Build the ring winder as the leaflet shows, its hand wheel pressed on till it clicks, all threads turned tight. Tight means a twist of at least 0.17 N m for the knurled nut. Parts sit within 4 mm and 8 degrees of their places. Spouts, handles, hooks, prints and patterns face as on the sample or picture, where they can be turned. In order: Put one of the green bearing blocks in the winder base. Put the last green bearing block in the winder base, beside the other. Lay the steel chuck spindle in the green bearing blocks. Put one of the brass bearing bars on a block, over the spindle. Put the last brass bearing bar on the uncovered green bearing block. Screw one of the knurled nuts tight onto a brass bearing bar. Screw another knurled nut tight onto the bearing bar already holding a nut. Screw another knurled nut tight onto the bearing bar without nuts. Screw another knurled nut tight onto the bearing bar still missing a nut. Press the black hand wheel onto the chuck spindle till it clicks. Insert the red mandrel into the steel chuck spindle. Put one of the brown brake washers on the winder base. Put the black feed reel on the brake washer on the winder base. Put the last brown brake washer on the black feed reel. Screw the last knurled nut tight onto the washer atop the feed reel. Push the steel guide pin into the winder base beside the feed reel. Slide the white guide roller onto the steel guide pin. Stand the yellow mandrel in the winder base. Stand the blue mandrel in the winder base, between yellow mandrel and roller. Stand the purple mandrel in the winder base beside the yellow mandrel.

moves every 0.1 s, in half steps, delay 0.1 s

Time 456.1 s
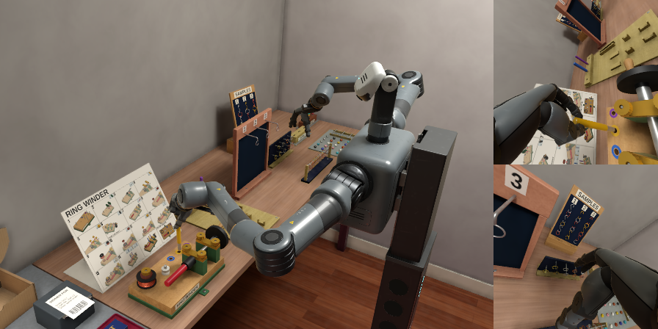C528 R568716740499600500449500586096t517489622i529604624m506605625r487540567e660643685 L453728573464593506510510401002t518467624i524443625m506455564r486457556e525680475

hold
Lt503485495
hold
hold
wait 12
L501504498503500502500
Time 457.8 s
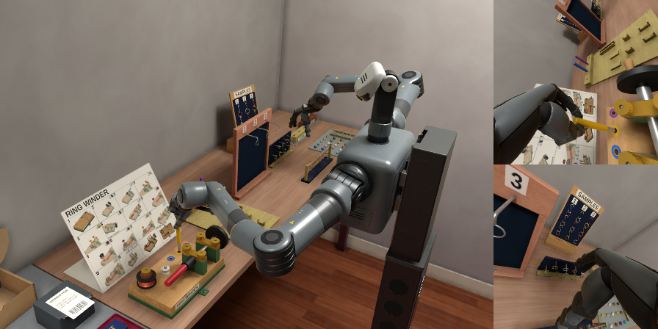C528 R568716740499600500449500586096t517489622i529604624m506605625r487540567e660643685 L453728573464593506510510401001t517467623i524443625m506455564r486457556e525680475

L500510497
L500510497
L500510500
L500512500
L500512500
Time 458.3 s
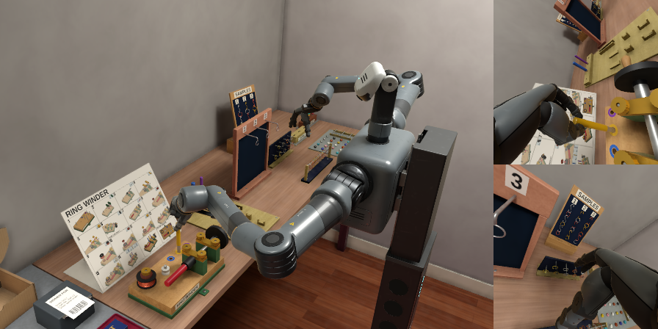C528 R568716740499600500449500586096t517489622i529604624m506605625r487540567e660643685 L453730572463593507510511401001t517467623i524443625m506455564r486457556e526681475

L500512500
L500510500502500501500
L500510500
L502510501
L502510501
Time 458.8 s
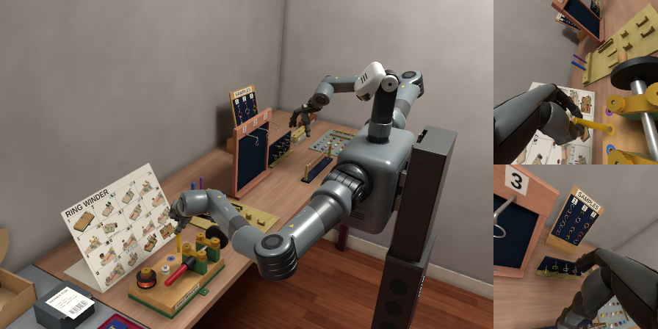C528 R568716740499600500449500586096t517489622i529604624m506605625r487540567e660643685 L453733572463593508510512401001t517467623i524443625m506455564r486457556e526683475

L500510500
L500510500
L501510498
L501510498
L500506500
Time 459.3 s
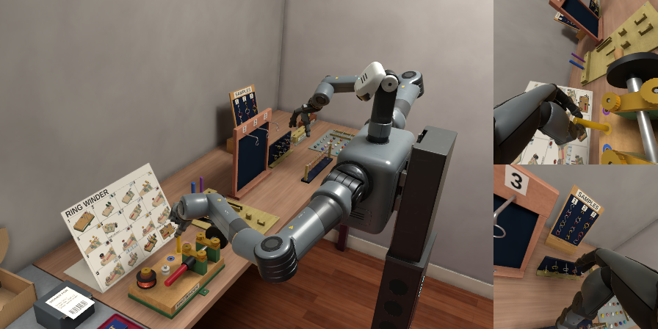C528 R568716740499600500449500586096t517489622i529604624m506605625r487540567e660643685 L453737572463593508510512401001t517467623i524443625m506455564r486457556e526685475

hold
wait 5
Lt503486496
hold
hold
hold
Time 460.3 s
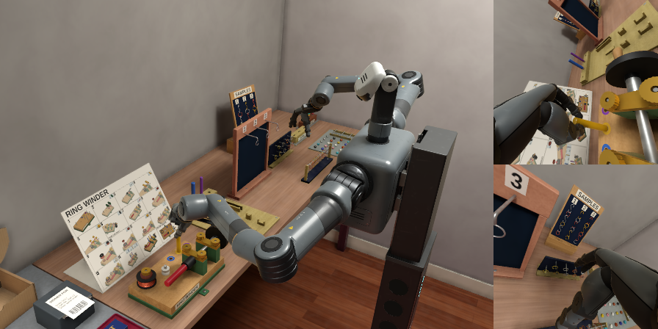C528 R568716740499600500449500586096t517489622i529604624m506605625r487540567e660643685 L453737572463593508510512401001t517467623i524443625m506455564r486457556e526685475

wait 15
Lt501493498i499507497
Lt501500500i500501500
Lt500501500i500499500
Lt500502500i500499500
Lt500502500i500498500
Lt500502500i500497500
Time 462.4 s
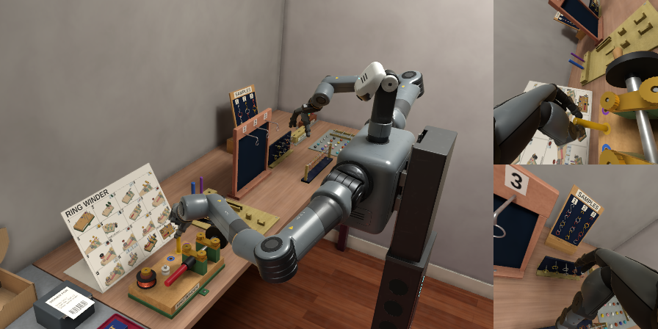C528 R568716740499600500449500586096t517489622i529604624m506605625r487540567e660643685 L453737572463593508510512401004t516469624i525441625m506455564r486457556e526685475

Lt501505500i501493500m500501504r500502504
Lt501503500m500501507r500503506
Lm500501507r500503507
Lm500500506r500501506
L500494500m500500504r500500504
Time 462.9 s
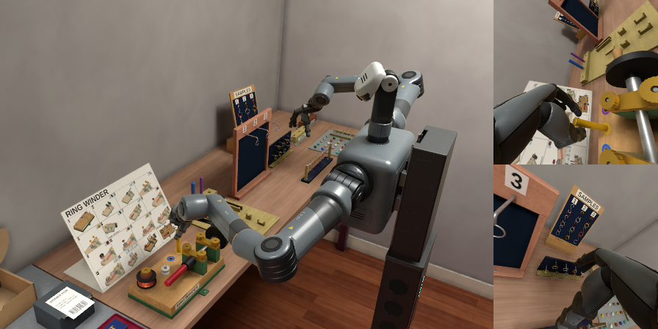C528 R568716740499600500449500586096t517489622i529604624m506605625r487540567e660643685 L453737572463593508510512401011t517473624i525435625m506456570r487460562e526685475

L500480500m500500503
L501470516500498497500t499502500i500498500r500500502
L503468542501494496500r500500501
L501474571502486491500t500502500i500498500
L500486591501476486500
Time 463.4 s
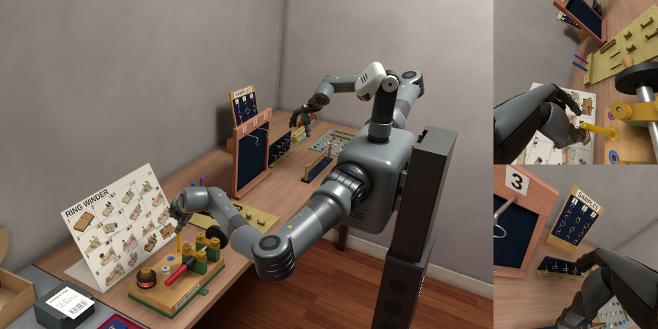C528 R568716739499600500449500586096t517489622i529604624m506605625r487540567e660643685 L453731576464593507512512402014t516475624i525433625m506457574r487460567e524685477

L503494608502472484500
L502498612502472484500
L503498611503474487500
L504498609503474487500
L504500609504472485500
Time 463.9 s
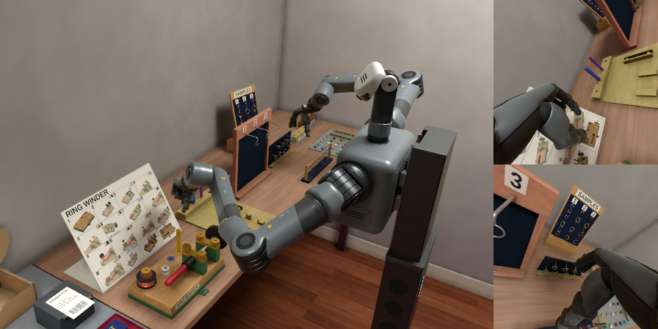C528 R568717740499600500449500586096t517489622i529604624m506605625r487540567e660643685 L454730605478597501537510408015t517476624i525432625m506457574r487460567e511699501

L504500609504474485500
L504502609501474486500
L501502610501474486500
L502500602503474487500
L503500588504478488500
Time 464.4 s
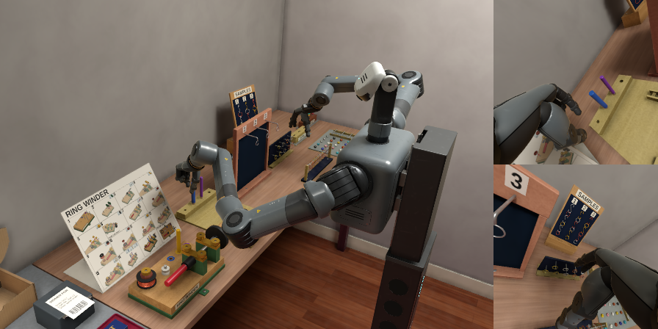C528 R568716740499600500449500586096t517489622i529604624m506605625r487540567e660643685 L456730635492600499560504420015t517476624i525432625m506457574r487460567e506702533

L502502567502484491500
L500502543501490496500
L500500523502494497500
hold
hold
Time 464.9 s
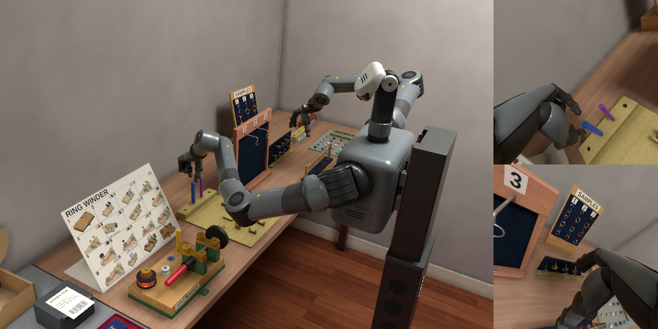C528 R568717740499600500449500586096t517489622i529604624m506605625r487540567e660643685 L457730652500600500571499430015t517476624i525432625m506457574r487460567e507699552

hold
hold
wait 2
L498502499
hold
L498500499
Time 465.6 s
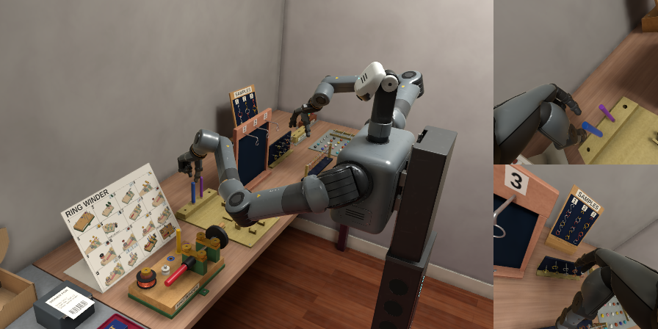C528 R568717740499600500449500586096t517489622i529604624m506605625r487540567e660643685 L457730652500600500571500430015t517476624i525432625m506457574r487460567e507699551

hold
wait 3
L500510500
L500520500
L502528501
L502530501
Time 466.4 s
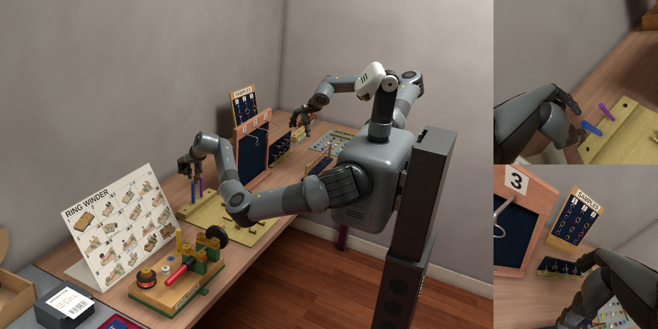C528 R568717740499600500449500586096t517489622i529604624m506605625r487540567e660643685 L456732651500600500571500430015t517476624i525432625m506457574r487460567e507700551

L500528500
L500522500
L501514498
hold
hold
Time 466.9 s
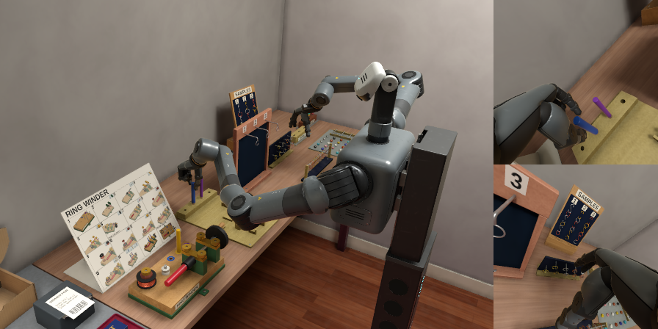C528 R568717740499600500449500586096t517489622i529604624m506605625r487540567e660643685 L457739652500600500571500430015t517476624i525432625m506457574r487460567e509703551

Lt500496500i500503500
Lt500494500i500505500
Li500505500
Lt500495500i500506500
Lt500496500i500506500
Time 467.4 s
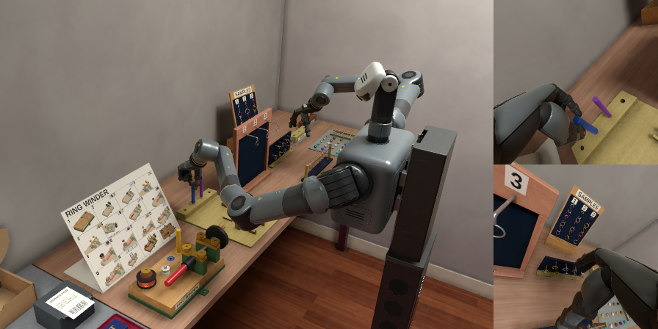C528 R568717740499600500449500586096t517489622i529604624m506605625r487540567e660643685 L457739652500600500571500430007t517470624i525437625m506457574r487460567e509703551

Lt500496500i500506500
Lt500499500i500502500
Lt501495498i500505498r500500499
L500500500t501491497i499508496m500500497r500500497
Lt501489497i499510496
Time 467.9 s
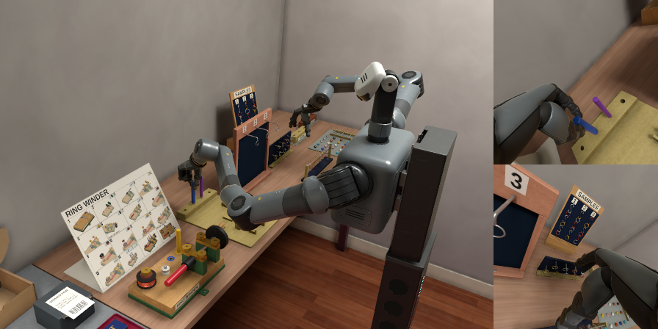C528 R568717740499600500449500586096t517489622i529604624m506605625r487540567e660643685 L457739652500600500571500430003t517468624i525441625m506457574r487460566e509703551

Lm500500497r500500497
Lm500500497r500500497
Li499510497m500500497r500500497
Lt503491498m500500497r500500497
hold
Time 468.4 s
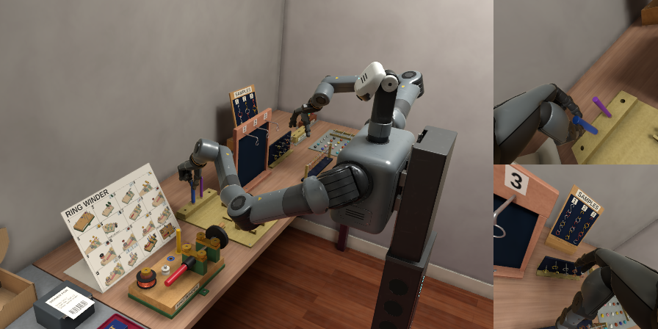C528 R568717740499600500449500586096t517489622i529604624m506605625r487540567e660643685 L457739652500600500571500430002t515467623i525441625m506456569r487460561e509703551

Lm500500497r500499497
hold
hold
Lt503490497m500499498r500499499
hold
hold
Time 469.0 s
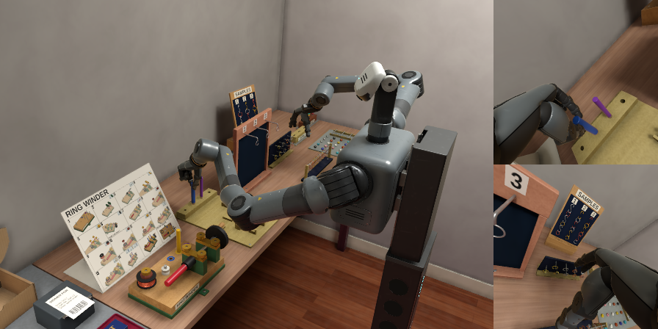C528 R568717740499600500449500586096t517489622i529604624m506605625r487540567e660643685 L457739652500600500571500430002t516467624i525441625m506456565r487459558e509703551

Lm500499499r500499499
hold
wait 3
L500488500
L498474496t503487496i499513495
L493458477i499514495
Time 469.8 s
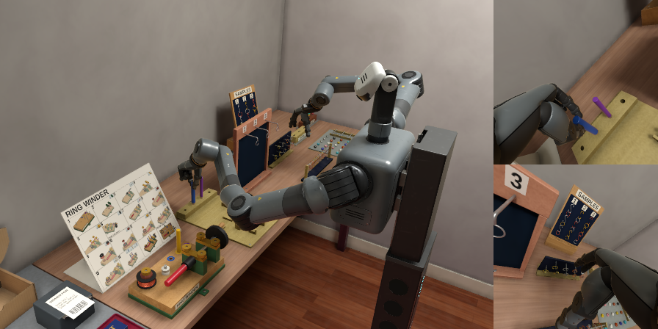C528 R568717740499600500449500586096t517489622i529604624m506605625r487540567e660643685 L457738652500600500571500430003t516467623i525441625m506455564r486457556e509702551

L485450453t503486496e482486461
L477454432e481486443
L470458414
L470464408
L470466408
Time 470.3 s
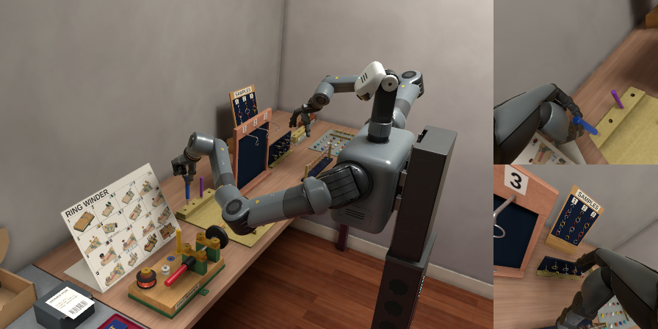C528 R568716740499600500449500586096t517489622i529604624m506605625r487540567e660643685 L452726638500600500571500430003t516467623i525441625m506455564r486457556e505700539

L468466407
L468466407
L470466408
L470466408
L470466408
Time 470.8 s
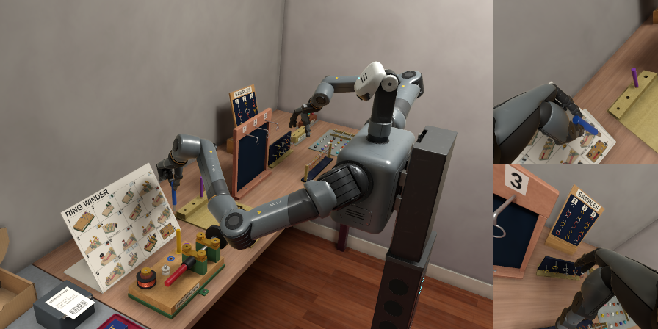C528 R568717740499600500449500586096t517489622i529604624m506605625r487540567e660643686 L443717612500600500571500430003t516467623i525441625m506455564r486457556e504697521

L470466408
L471470407501500498500
L478480404e515478438
L492500405e525488431
L510522409
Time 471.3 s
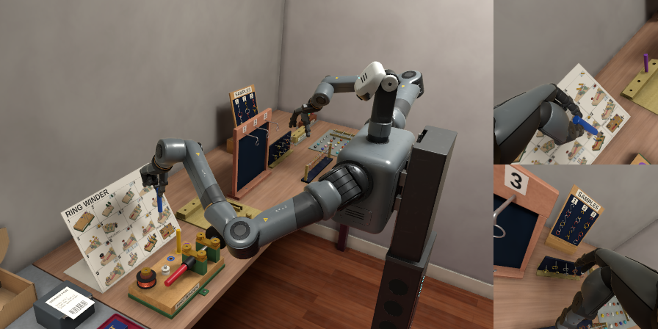C528 R568717740499600500449500586096t517489622i529604624m506605625r487540567e660643685 L435709586501600501571500430003t516467623i525441625m506455564r486457556e507693504

L529546424t505487496i499514494
L542562439
L545566451
L539558462
L530542475
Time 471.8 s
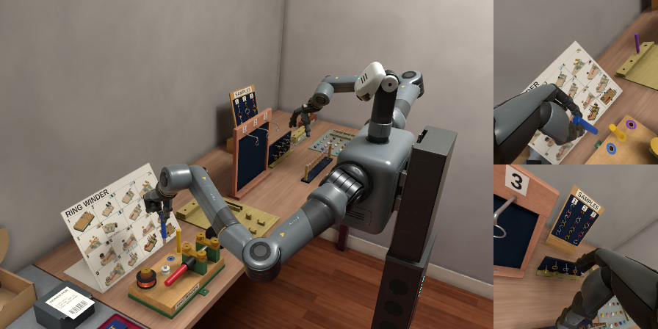C528 R568716739499600500449500586096t517489622i529604624m506605625r487540567e660643685 L443722566501600501571500430003t517467623i525441625m506455564r486457556e520696486

L517524485
L508512493
hold
hold
hold
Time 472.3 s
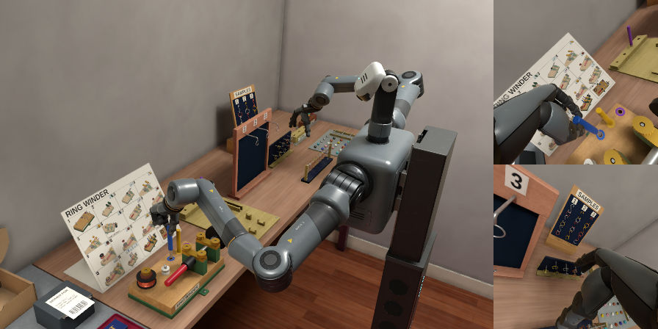C528 R568717740499600500449500586096t517489622i529604624m506605625r487540567e660643685 L447728563501600501571500430003t517467623i525441625m506455564r486457556e525698481

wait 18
Lt503486496
L501504498499498502500
L501508498500498503500
L503510500
L500510500
L500512500
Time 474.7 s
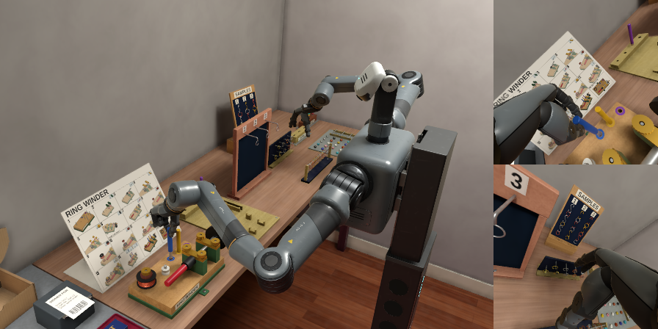C528 R568716740499600500449500586096t517489622i529604624m506605625r487540567e660643685 L447730562500600501572501430003t517467623i525441625m506455564r486457556e526698481

L500512500
L500510500
L500510500
L500512500
L500512500
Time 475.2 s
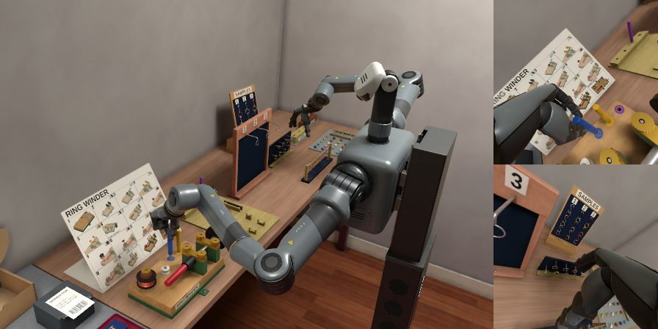C528 R568716740499600500449500586096t517489622i529604624m506605625r487540567e660643685 L447733562500600501572501430003t517467623i525441625m506455564r486457556e527699481

L500510500
L501510498
L501510498
L500510500
L500508500
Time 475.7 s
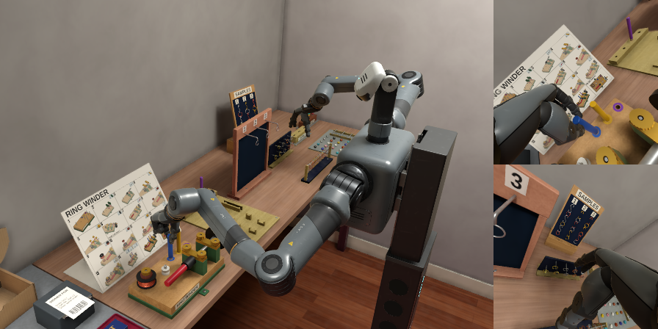C528 R568716740499600500449500586096t517489622i529604624m506605625r487540567e660643685 L447736562500600501572501430003t517467623i525441625m506455564r486457556e527701481

hold
hold
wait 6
L500500500t502489497i499511496
Lt501496499i500504499
Lt500501500i500499500
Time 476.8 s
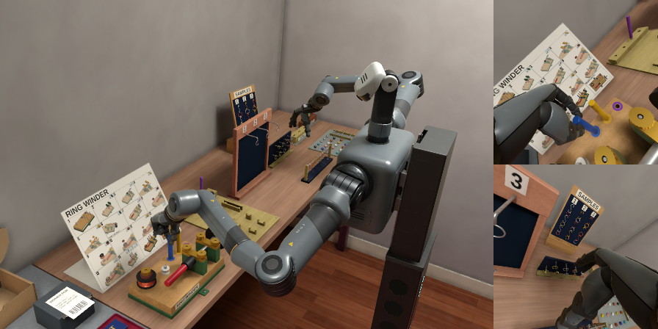C528 R568716740499600500449500586096t517489622i529604624m506605625r487540567e660643685 L447737562500600501572501430003t516467623i525441625m506455564r486457556e528701481

Li500499500
Lt500502500i500499500
Lt500502500i500498500
Lt501505500i501495500m500500501r500500501
Lt501505500i501495500m500501505r500501505
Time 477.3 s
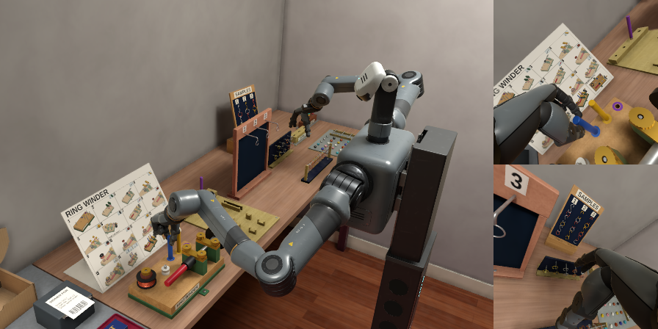C528 R568716740499600500449500586096t517489622i529604624m506605625r487540567e660643685 L447737562500600501572501430007t516470624i525439625m506455564r486457556e528701481

Lm500502507
Lt500501500i500498500m500501508r500501505
L500498500r500501505
L500490500m500500504r500501505
L500476500
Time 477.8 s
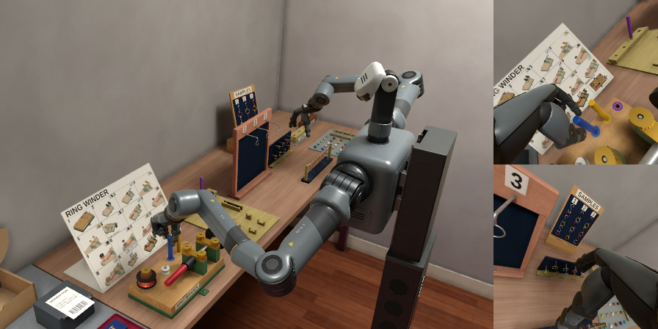C528 R568716740499600500449500586096t517489622i529604624m506605625r487540567e660643685 L447737562500600501572501430013t517474624i525434625m506456572r487459563e528701481

L500458503
L501446508i500501500
L507460540
L511480577
L514496597
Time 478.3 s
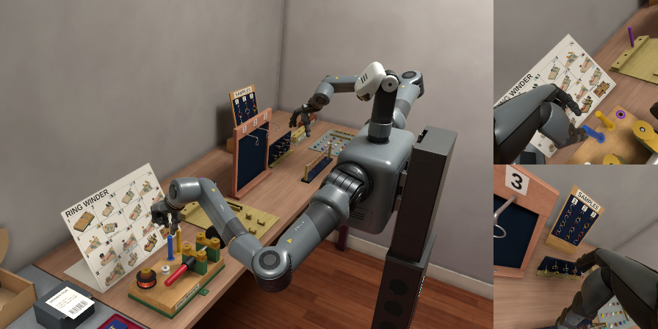C528 R568716739499600500449500586096t517489622i529604624m506605625r487540567e660643685 L448727566500600501572501430012t517474624i525434625m506456574r487459566e524698483

L516502601498498499500
L516502601
L516502601
L516504601502498501500
L516504601
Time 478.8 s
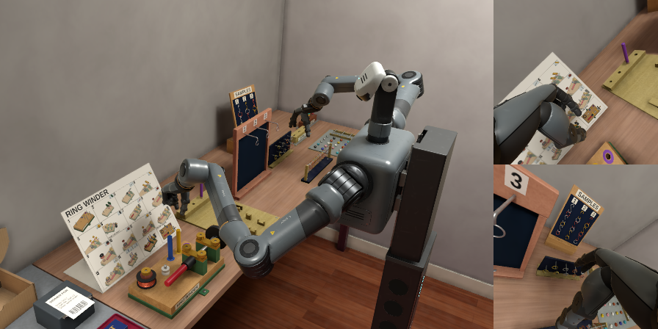C528 R568716740499600500449500586096t517489622i529604624m506605625r487540567e660643685 L452727593500600500572500431012t517474624i525434625m506456575r487459566e514703501

L517504599
L516504601
L516502601500498500500
L516502601
L516504601
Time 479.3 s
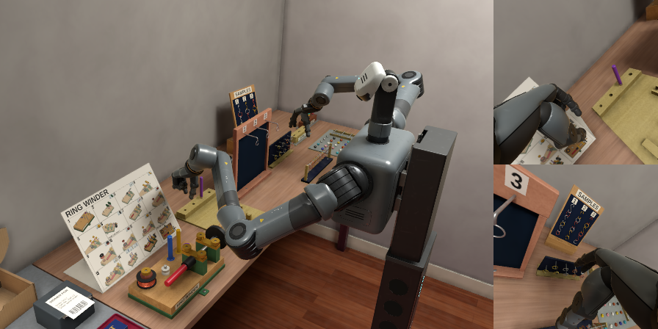C528 R568716740499600500449500586096t517489622i529604624m506605625r487540567e660643685 L457728621500600500573500432012t517474624i525434625m506456575r487459566e508705524

L515504598
L517504599502498501500
L517502599
L515502592
L512504580
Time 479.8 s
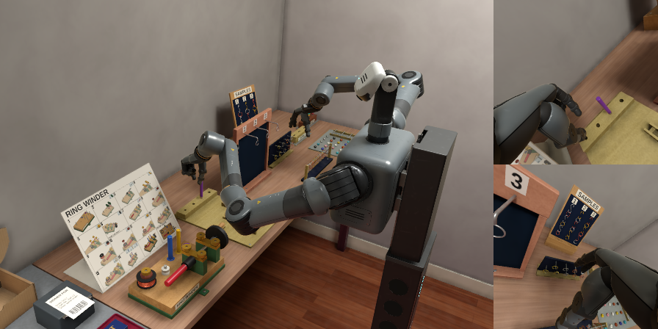C528 R568716740499600500449500586096t517489622i529604624m506605625r487540567e660643685 L461729649500600500574500433012t517474624i525434625m506456575r487459566e508702549

L509502557500498500500
L506502532
L502500514
hold
L500500500
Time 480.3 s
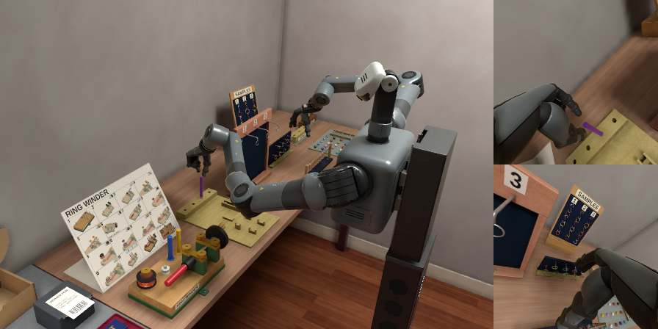C528 R568717740499600500449500586096t517489622i529604624m506605625r487540567e660643685 L463730663500600499575499434012t517474624i525434625m506456575r487459566e511698562

hold
hold
hold
hold
L501510498
L500522500
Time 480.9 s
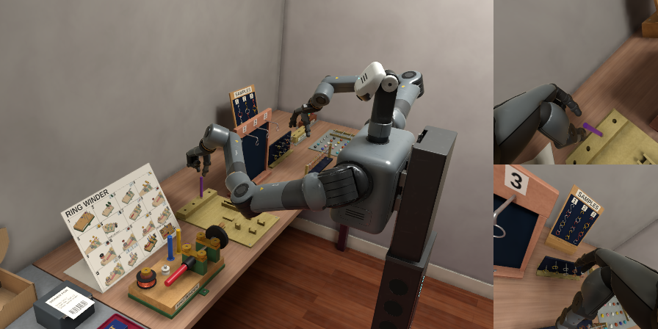C528 R568717740499600500449500586096t517489622i529604624m506605625r487540567e660643685 L463730663500600500575500434012t517474624i525434625m506456575r487459566e511698562

L500528500
L500530500
L500528500e502504494
L501524498
L500512497
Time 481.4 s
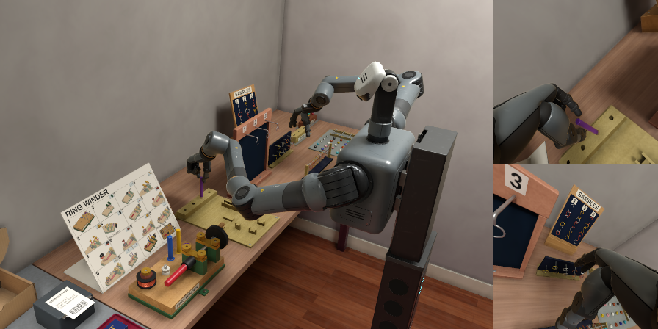C528 R568716740499600500449500586096t517489622i529604624m506605625r487540567e660643685 L463737663500600500575500434012t517474624i525434625m506456575r487459566e512700562

hold
hold
L500500500t500495500i500506500
hold
Lt500495500i499506500
Lt500495500i499506500
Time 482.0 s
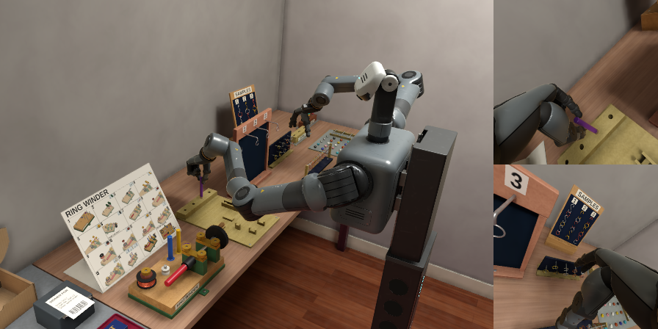C528 R568717740499600500449500586096t517489622i529604624m506605625r487540567e660643686 L463739663500600500575500434006t517470624i525439625m506456575r487459566e512701561

Lt500496500i500506500
Lt500495500i500507500
Lt500498499i499504498
Lt501494498i500507497m500500499r500500499
Lt501489496i499510495m500500497r500500497
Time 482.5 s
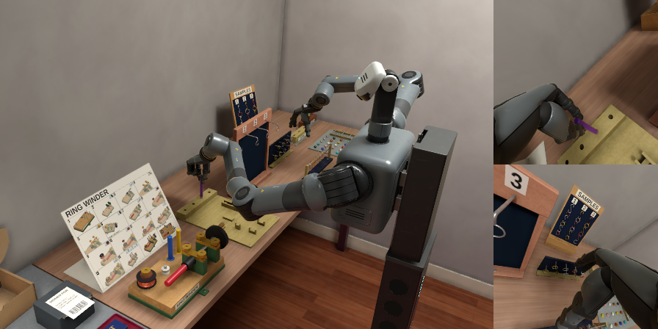C528 R568716740499600500449500586096t517489622i529604624m506605625r487540567e660643686 L464738663500600500575500434001t516468624i524444626m506456575r487459566e512701561

Lt502489497
Lt502489497i499511496m500500497r500500497
Lm500500497r500500497
Lm500500497
Lm500500497r500500497
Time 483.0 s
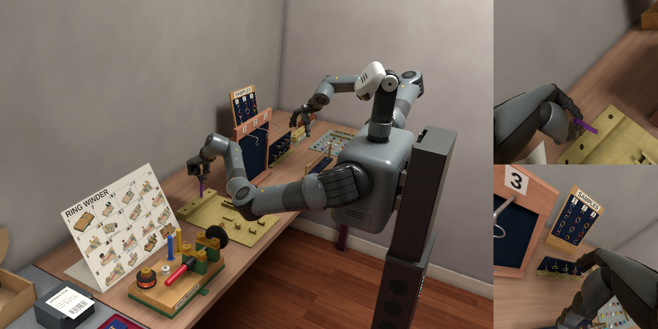C528 R568717740499600500449500586096t517489622i529604624m506605625r487540567e660643685 L464739663500600500575500434000t516466623i524445625m506456570r487459562e512701561

hold
Lt503489497m500500497r500499497
hold
hold
Lm500499498r500499498
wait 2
L500492500t504486496i499514494m500500499
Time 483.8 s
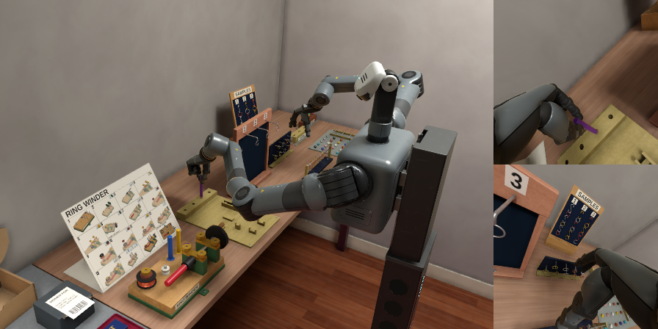C528 R568717740499600500449500586096t517489622i529604624m506605625r487540567e660643685 L463739663500600500575500434000t516466623i524445625m506455564r486458557e512701561

L500482500i499515494
L499470484
L498462460
L496466434
L493476411t505485495
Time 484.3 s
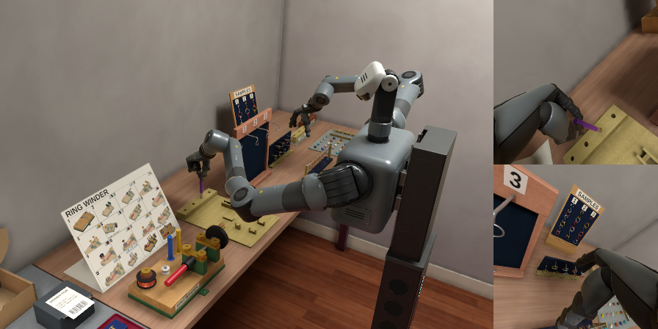C528 R568717740499600500449500586096t517489622i529604624m506605625r487540567e660643685 L463733659500600500575500434000t516466623i524445625m506455564r486458556e510700558

L493486401
L493490398
L494492400e498512408
L495492398e501506407
L494492400
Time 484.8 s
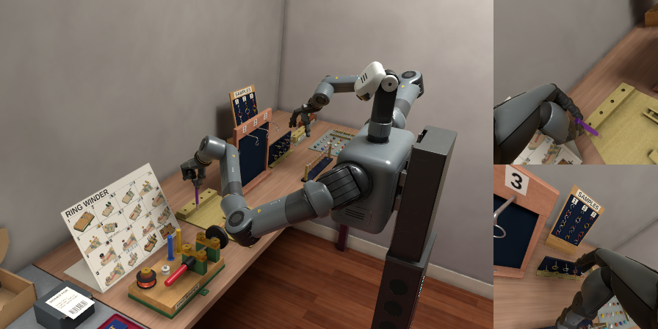C528 R568717740499600500449500586096t517489622i529604624m506605625r487540567e660643685 L461729633500600500575500434000t516466623i524445625m506456564r486458556e508706534

L493492398
L494492400500500497500
L494492400
L494492400
L494492400
